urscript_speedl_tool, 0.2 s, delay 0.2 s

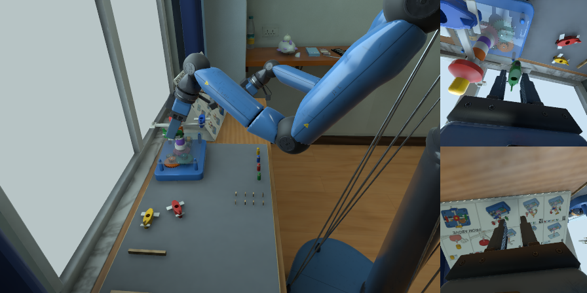R 39 534 1173, -75 66 2, -3 0 -100, 30. L -170 439 758, -43 90 0, -1 0 -100, 31. Base. Camera 1502, -2 55 83, 100 4 0

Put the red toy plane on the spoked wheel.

speedl(in_tool([0.000, 0.000, 0.000, 0.00, 0.00, 0.00]), a=5) # right
rq_move(175) # right
speedl(in_tool([-0.011, 0.002, -0.021, 0.00, 0.00, 0.00]), a=5) # left
rq_move(156) # left
set_base([0.000, 0.000, 0.00])
